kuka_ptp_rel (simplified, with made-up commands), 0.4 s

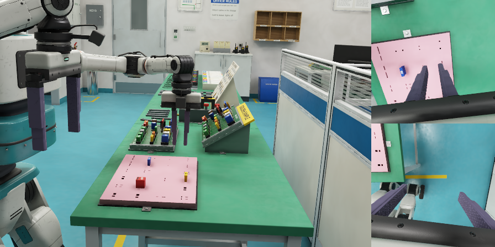R joints 110 66 -81 116 -69 110 -125, 360 -301 1061, 0 0 -100, 0 -100 0, 128. L joints 82 48 -78 93 85 -97 -36, 497 262 901, 0 0 -100, 99 16 0, 26. Torso joints 332. Base. Camera 753 -1013 1280, -18 96 -24, 98 19 3

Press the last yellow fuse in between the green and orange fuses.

R: PTP_REL {A1 0.06, A2 -0.05, A3 0.03, A4 -0.04, A5 0.06, A6 0.06, A7 0.03}
L: PTP_REL {A1 1.98, A2 -17.14, A3 -2.07, A4 -12.15, A5 -1.22, A6 0.41, A7 5.06}
